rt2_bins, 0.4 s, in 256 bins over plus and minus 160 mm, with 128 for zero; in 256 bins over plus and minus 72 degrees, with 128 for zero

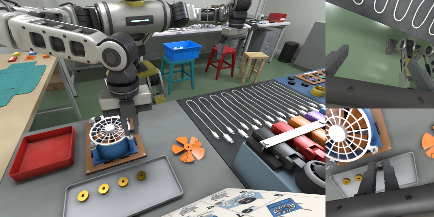R 478 -189 918, 0 0 -100, 22 97 0, 15. L 266 381 972, 0 0 -100, 0 -100 0, 110. Base. Camera 789 -259 1223, -70 38 -60, 47 88 0

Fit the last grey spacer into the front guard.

0 114 126 124 128 128 128 255 128 128 128 128 128 128 0 128 128 128
